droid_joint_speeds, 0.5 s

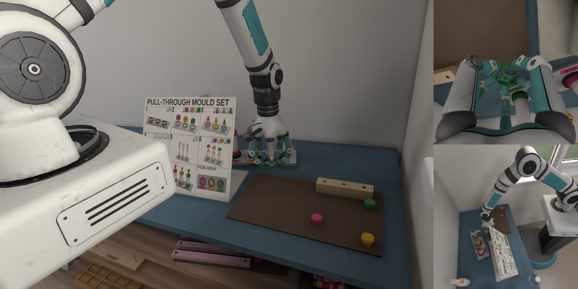R joints -6 52 97 0 31 -31, 603 53 77, 0 0 -100, 80 60 0, 42, tips 0 -28 146, 27 -9 146, 17 23 146, -17 23 146, -27 -9 145. Torso joints 684. Base. Camera -2 -375 495, 61 67 -42, 68 -72 -13

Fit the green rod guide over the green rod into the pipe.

[-0.06, -0.11, -0.43, 0.01, 0.55, -0.07, 0.83, 0.000, 0.000, 0.000, 0.000, 0.000, 0.000, 0.000, 0.000, 0.000, 0.000, 0.000, 0.000, 0.000, 0.000, 0.000, 0.000, 0.000, 0.000, 0.000]
